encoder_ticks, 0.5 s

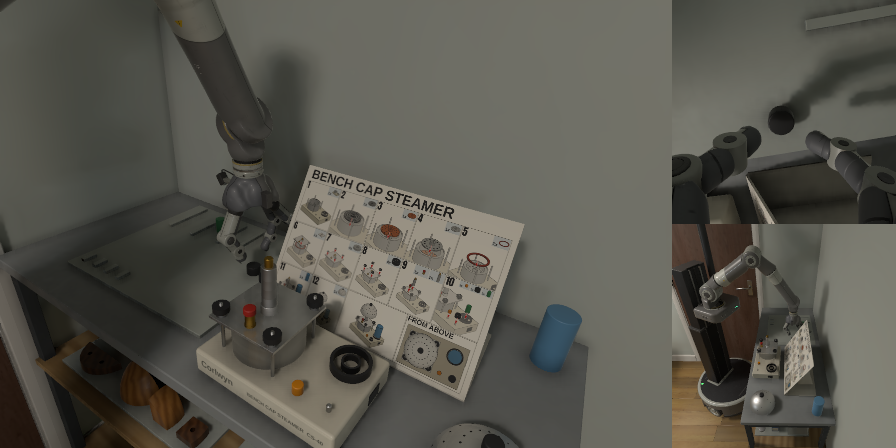R joints -16 47 10 101 -25 37 12, 579 226 875, 4 1 -100, 97 24 4, 42, tips 0 -34 176, 30 124 157, 0 31 178, -30 122 160. Torso joints 833. Base. Camera 282 -511 1342, 51 73 -45, 84 -54 7
1870,2578,2166,3194,1768,2466,2184,42,0,-34,176,30,124,157,0,31,178,-30,122,160,833,0,0,2048

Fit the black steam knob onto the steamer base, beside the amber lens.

1866,2606,2160,3187,1768,2441,2191,42,0,-35,176,30,125,158,0,32,178,-30,126,156,833,0,0,2048
